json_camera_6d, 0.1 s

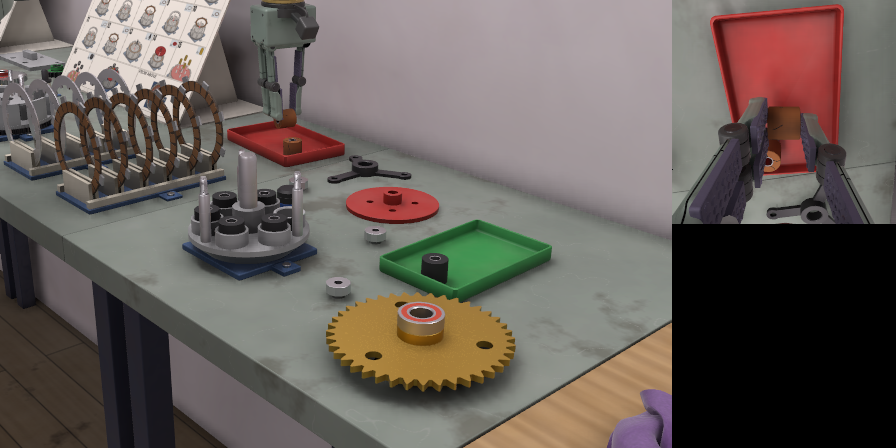R -79 -182 1373, -1 93 38, 85 -19 49, 25. Base. Camera 417, 1 -93 -38
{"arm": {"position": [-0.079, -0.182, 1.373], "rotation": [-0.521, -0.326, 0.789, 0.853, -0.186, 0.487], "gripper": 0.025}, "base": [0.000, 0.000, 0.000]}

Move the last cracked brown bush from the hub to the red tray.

{"arm": {"position": [-0.079, -0.181, 1.374], "rotation": [-0.521, -0.325, 0.789, 0.853, -0.186, 0.487], "gripper": 0.017}, "base": [0.000, 0.000, 0.000]}
